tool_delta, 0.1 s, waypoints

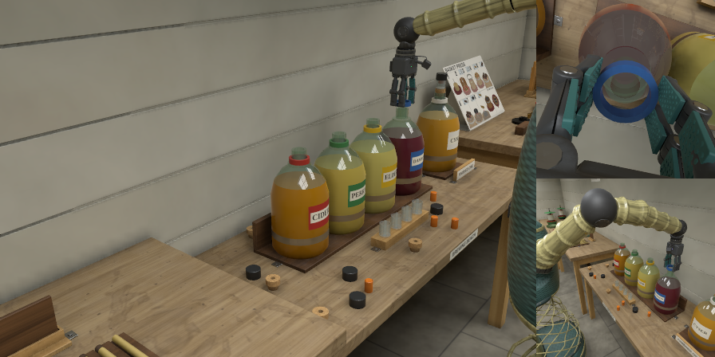R 448 431 1821, -1 100 0, -67 0 -74, 54. Base. Camera 770, -1 36 93, 100 3 0

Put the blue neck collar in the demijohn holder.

R501500511501500499492 B501500500
